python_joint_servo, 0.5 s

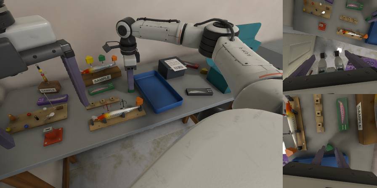R joints 92 52 -93 75 92 -89 -34, 542 -375 886, 0 0 -100, 83 -55 0, 43. L joints 119 6 -87 87 -61 97 -96, 371 -38 1085, 0 0 -100, 0 -100 0, 128. Torso joints 322. Base. Camera 130 -57 1297, 53 -51 -68, -69 -72 0
right.servo_j([1.600, 0.905, -1.624, 1.301, 1.598, -1.545, -0.587])
right.gripper.move(0.043)
left.servo_j([2.081, 0.108, -1.524, 1.525, -1.066, 1.686, -1.681])
left.gripper.move(0.128)
torso.move(0.322)
base.move(0.000, 0.000, 0.000)

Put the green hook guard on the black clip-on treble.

right.servo_j([1.572, 0.899, -1.675, 1.293, 1.601, -1.471, -0.582])
